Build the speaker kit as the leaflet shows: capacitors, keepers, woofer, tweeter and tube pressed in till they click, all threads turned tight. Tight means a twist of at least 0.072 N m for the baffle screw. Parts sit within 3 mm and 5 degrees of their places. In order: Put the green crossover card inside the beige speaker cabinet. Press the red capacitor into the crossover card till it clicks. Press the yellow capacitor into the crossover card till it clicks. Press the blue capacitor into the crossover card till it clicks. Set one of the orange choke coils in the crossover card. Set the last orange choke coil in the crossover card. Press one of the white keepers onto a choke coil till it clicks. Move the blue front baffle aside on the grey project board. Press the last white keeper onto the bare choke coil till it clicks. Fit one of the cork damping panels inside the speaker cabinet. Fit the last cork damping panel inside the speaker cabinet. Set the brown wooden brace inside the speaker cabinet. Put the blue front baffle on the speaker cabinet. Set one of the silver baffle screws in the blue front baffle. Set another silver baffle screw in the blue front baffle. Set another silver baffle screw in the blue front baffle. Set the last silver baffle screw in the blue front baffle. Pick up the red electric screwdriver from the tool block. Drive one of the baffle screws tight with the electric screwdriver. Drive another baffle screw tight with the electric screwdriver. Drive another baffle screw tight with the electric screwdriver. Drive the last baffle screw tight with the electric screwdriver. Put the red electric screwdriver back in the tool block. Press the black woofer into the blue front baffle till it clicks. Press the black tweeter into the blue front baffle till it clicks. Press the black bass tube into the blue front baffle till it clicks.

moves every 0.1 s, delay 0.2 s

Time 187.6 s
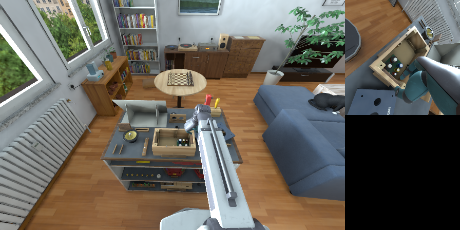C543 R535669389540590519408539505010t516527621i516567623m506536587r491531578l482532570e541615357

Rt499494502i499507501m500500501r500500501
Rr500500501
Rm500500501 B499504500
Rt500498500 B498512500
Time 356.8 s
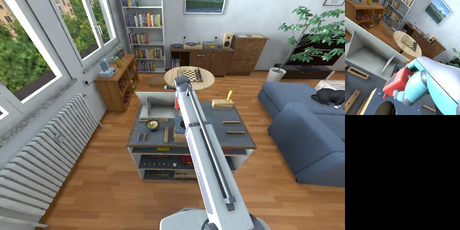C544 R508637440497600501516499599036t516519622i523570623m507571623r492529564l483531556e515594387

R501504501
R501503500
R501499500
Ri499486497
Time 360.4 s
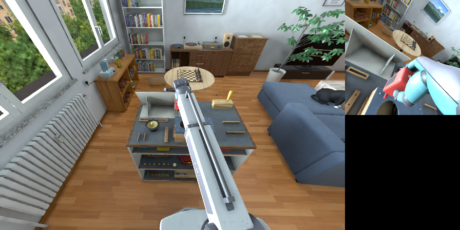C543 R508640440497600502518499598036t515519622i523570623m505570623r492529564l483531556e514596387

hold
hold
hold
hold
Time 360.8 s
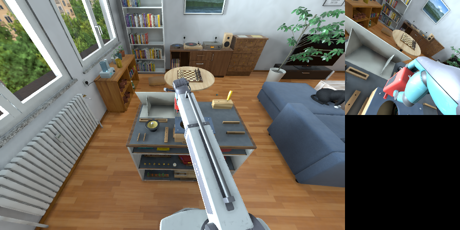C543 R508641440496600502519499598036t515519622i523570623m505570623r492529564l483531556e514597387

R502508500
hold
R501508500499501500500
hold
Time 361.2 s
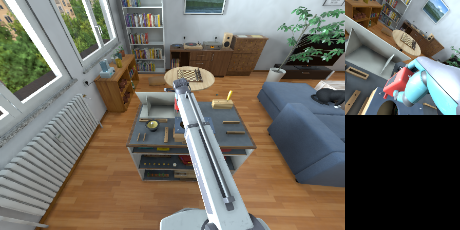C543 R508641440497600502519499598036t515519622i523570623m505570623r492529564l483531556e514597387

hold
Rt509529491m500483494
Rt514530491i498490498
R504508500
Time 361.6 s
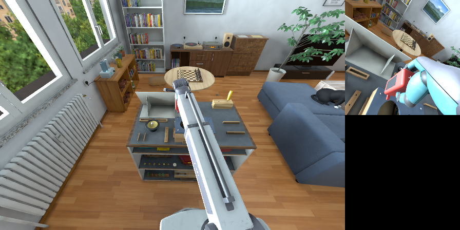C543 R508641440496600502519499598036t507519621i524567622m507572623r492529563l483531556e514597387

Rt517531491m497481494
R501500501500500500500
Rt518531491i498490498
hold
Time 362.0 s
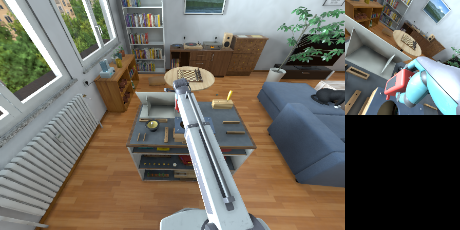C543 R508641440496600502518499598036t508519621i524567622m508572623r492529564l483531556e514597387

Rt517531490
R501501501
R501501501499499500500t517531489i498488497
R501501501499492500500
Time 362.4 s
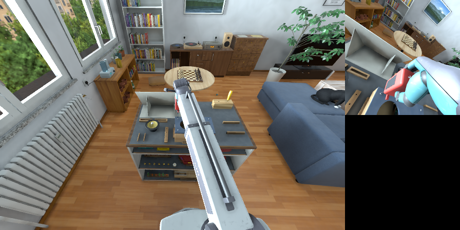C544 R508641439496600502517499599037t510519622i524568623m506572623r492529564l483531556e514597386

R501501502500486501500
R501500501500484501500
R501500501500484500500t511531490m499484494
R501500501500483500500
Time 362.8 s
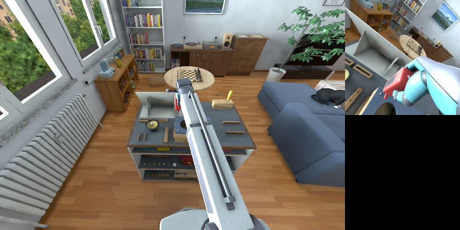C544 R508641440496600501504499600037t516518622i524569623m506571623r492529564l483531556e517596387

R500500501500485501500t505531490i498486497m500486495
R501500501t501530490m500488495
Rt498529490i498484496
Rt496529491
